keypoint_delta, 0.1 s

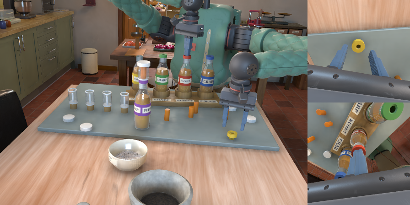R 155 291 1217, 0 100 -1, -74 0 67, 0. L 292 453 884, 0 100 0, -93 0 38, 49. Base. Camera 1449, 2 40 92, 100 -4 0

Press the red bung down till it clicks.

R499508499504501499497500506 L500506498501499501501500501 B500500500
